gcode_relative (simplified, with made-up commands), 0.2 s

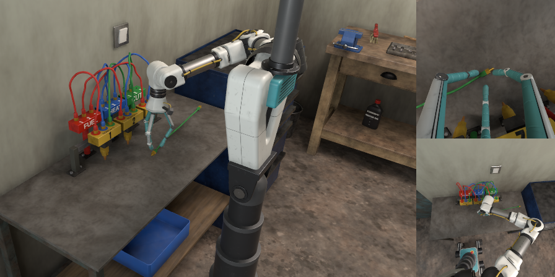R 491 -235 41, -2 12 -99, 75 65 6, 40, tips 0 -26 199, 23 13 200, -23 13 200. Base. Camera -290 876 929, 38 -76 -53, -87 -49 8

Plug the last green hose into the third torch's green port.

G91 G1 X-2.4 Y0.1 Z-12.5 A0.0 B0.1 C-1.0 S39.7
